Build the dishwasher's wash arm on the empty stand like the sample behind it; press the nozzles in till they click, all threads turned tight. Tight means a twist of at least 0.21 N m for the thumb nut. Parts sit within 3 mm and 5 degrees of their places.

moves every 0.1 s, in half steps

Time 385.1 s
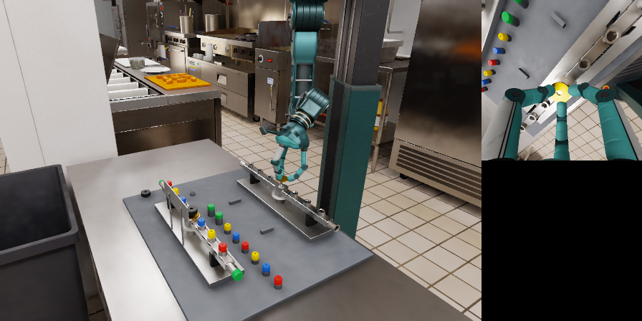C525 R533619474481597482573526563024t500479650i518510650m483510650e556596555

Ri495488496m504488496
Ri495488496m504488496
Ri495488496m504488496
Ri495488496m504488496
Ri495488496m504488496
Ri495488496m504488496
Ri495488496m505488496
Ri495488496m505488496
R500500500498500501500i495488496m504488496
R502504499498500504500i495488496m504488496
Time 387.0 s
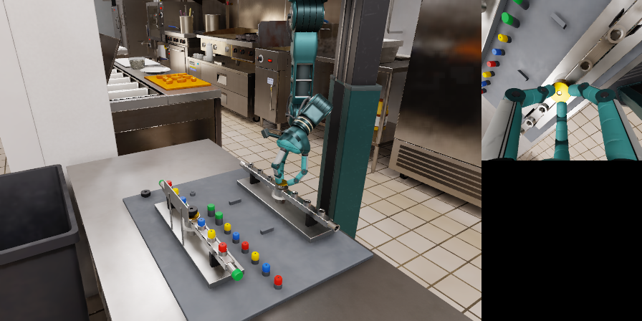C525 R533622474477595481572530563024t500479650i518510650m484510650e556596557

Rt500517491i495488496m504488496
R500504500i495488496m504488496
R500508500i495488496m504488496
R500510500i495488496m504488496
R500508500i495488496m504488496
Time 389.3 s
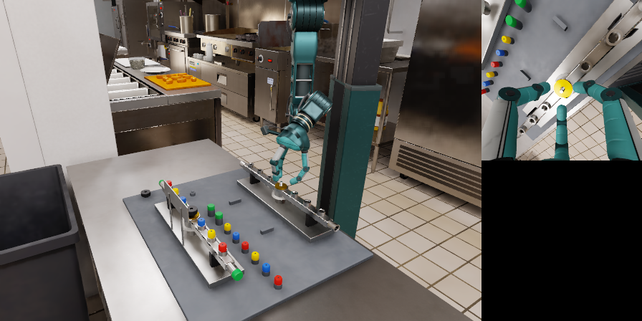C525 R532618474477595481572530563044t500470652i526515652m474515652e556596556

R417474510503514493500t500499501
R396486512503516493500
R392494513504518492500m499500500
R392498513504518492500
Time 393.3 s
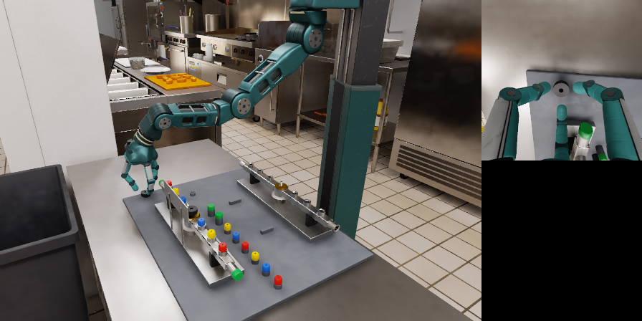C525 R424637488500600500600500510042t500471652i525515652m474515652e497577525

R498534501
R500520500
Rt500499500
hold
hold
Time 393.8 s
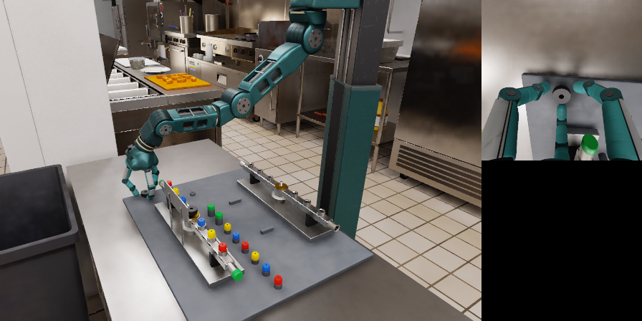C525 R424641488500600500600500510044t500470652i526515653m474515652e497577525

hold
Rt500506500i494497500m505497500
Rt500511500i490494500m509495500
Rt500507500i495497499m505497500
Rt500504498i494496497m506497498
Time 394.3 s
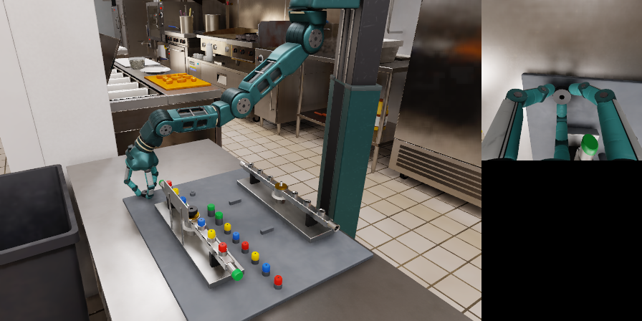C525 R424641488500600500600500510028t500478652i520511652m480511652e497577525

Rt500507497i489494495m510494496
Rt500511495i485491493m514492493
Rt500510496i487492494
hold
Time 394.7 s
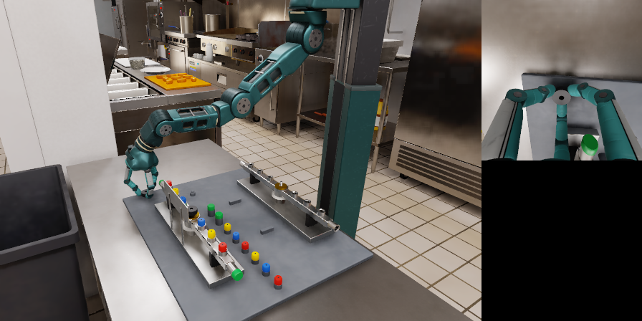C525 R424641488500600500600500510024t500479651i517510651m482510651e497577525

hold
R498496501m512493494
R498484501e497480500
R500466500499502498500e497460500
R500452500e499454498
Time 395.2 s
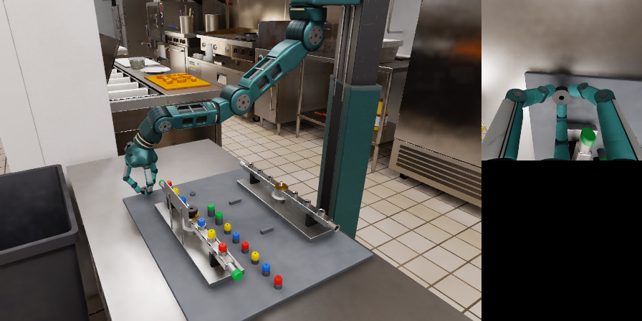C525 R423637488500600500600500509024t500479651i517510651m482510651e496572525

R500448500500500500500e500460500
R500452500e503462500
R502458499e502462499
R500466500e500460500
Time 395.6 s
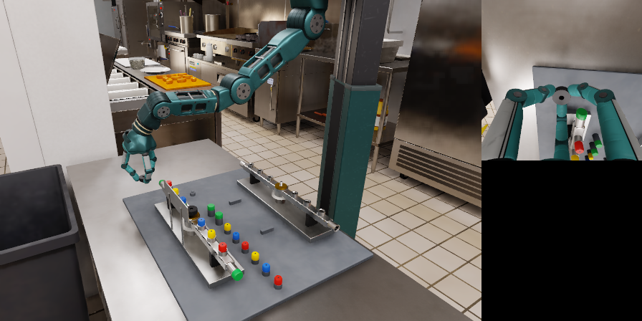C525 R423626488500600500600500509024t500479651i517510651m482510651e496564525

R500478500e499462498
hold
hold
hold
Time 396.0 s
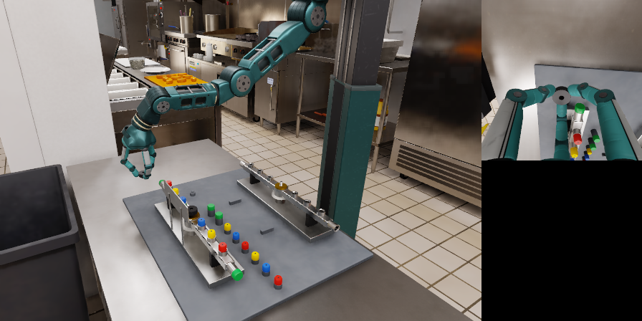C525 R424624488500600500600500509024t500479651i517510651m482510651e496559525

hold
hold
R528496498500494500500
R559490493500486500500
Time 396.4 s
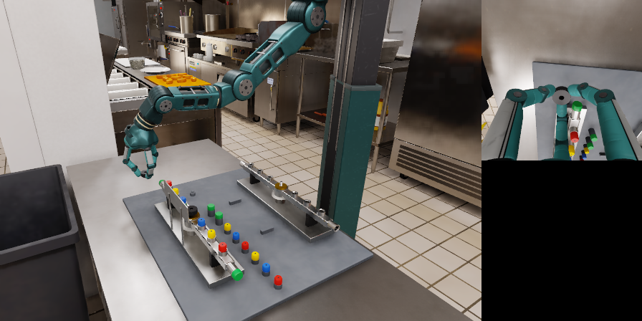C525 R427623487500600500599500512024t500479651i517510651m482510651e498562525

R587488487500478500500
R601484487500474500500
R606486486502474499500
R606486486502474499500
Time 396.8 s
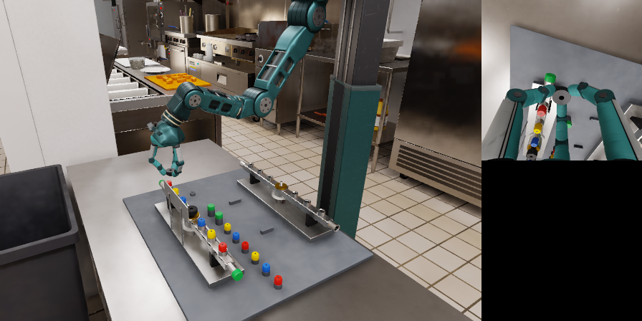C525 R449620484499600500595501531024t500479651i517510651m482510651e514577529

R606486486500474497500i488492494m512492494
R606484486500474497500
R606484484500474497500i488492494m512492494
R606486484500474497500i488492494m512492494
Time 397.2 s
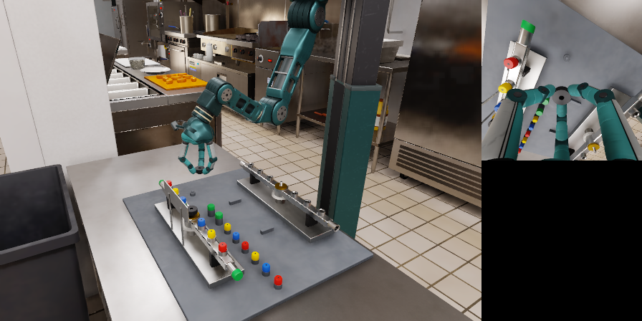C525 R469617481500600500588501547024t500479651i517510651m482510651e527586533

R606486486500474500500i488492494m512492494
R604484485500474500500i488492494m512492494
R604484485500474497500i488492494m512492494
R606486486500474497500i488492494m512491494
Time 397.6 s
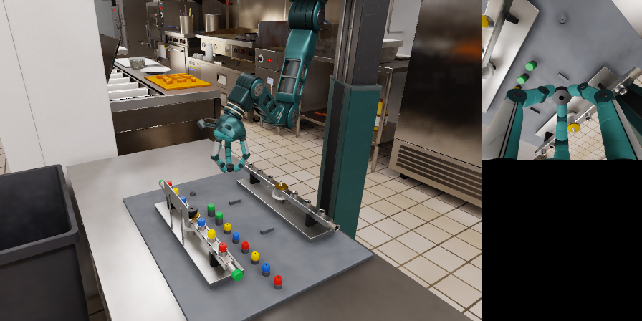C525 R495613478499600500576501565024t500479651i517510651m482510651e538590536

R607486485500474497500i488492494m512491494
R604484485502474499500i488491494m511491494
R604484485502474499500i488491494m511491494
R602488484500474497500i488491494m511491494
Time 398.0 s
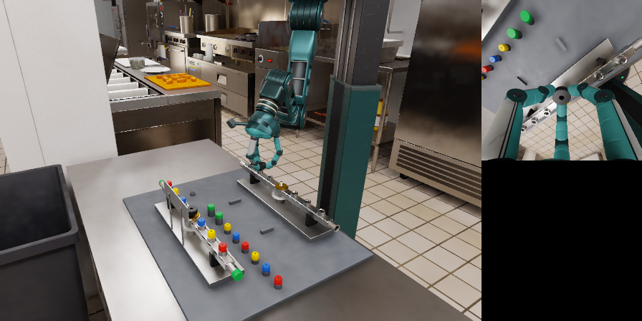C525 R519609475499600500561500579024t500479651i517510652m482510652e546592538

R591508487500478497500t500509497i488491494m511491494
R574530490499482498500i488491494m511491494
R541536495499490498500i488491494m511491494
R513532498i488491494m511491494
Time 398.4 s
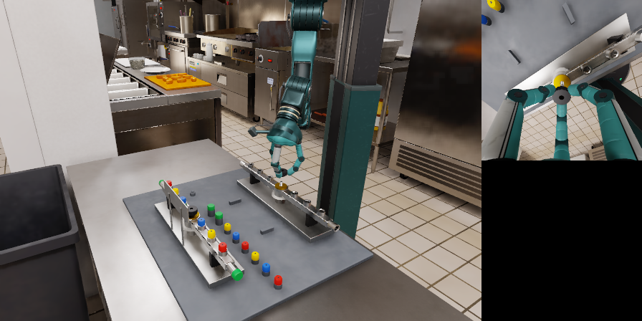C525 R532615473500600500552500585024t500479652i517510652m482510652e552594542

R500520500i488491494m511491494
R499508498i488491493m511491494
Ri488491493m511491494
R500500500i488491493m511491494
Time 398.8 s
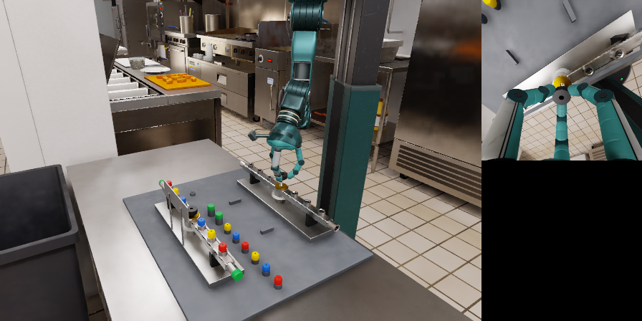C525 R532617473500600500552500585024t500479652i517510652m482510652e552594543

Ri488491494m511491494
Ri488491494m511491494
Ri488491494m511491494
Ri488491493m511491494
Ri488491493m511491494
